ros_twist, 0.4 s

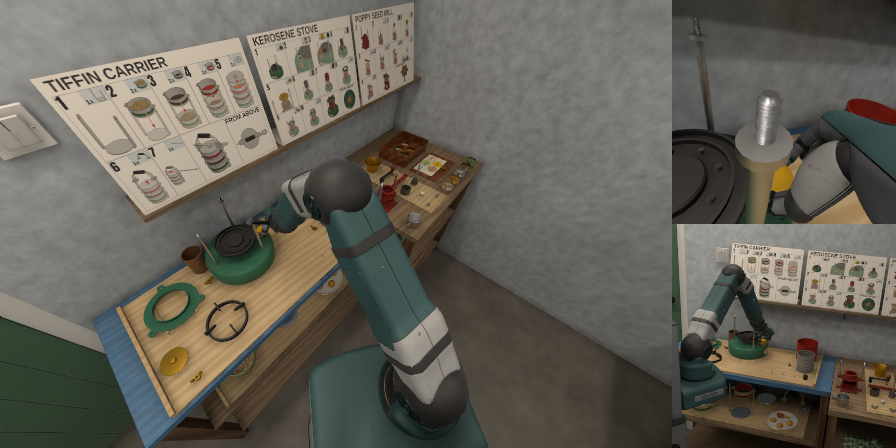R 614 338 108, 6 51 -86, 100 -10 2, 18, tips 14 23 124, 15 66 125, 7 45 63. Base. Camera 18 161 773, 65 -10 -75, -15 -99 0

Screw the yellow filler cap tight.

twist: {linear: {x: -0.001, y: -0.002, z: -0.001}, angular: {x: 0.28, y: 0.00, z: -0.22}}
gripper: {position: 0.003}
thumb: {thumb_x: -0.003, thumb_y: -0.019, thumb_z: 0.004}
index: {index_x: -0.002, index_y: 0.021, index_z: 0.008}
middle: {middle_x: 0.000, middle_y: 0.000, middle_z: 0.000}
cmd_vel: {linear: {x: 0.000, y: 0.000}, angular: {z: 0.000}}
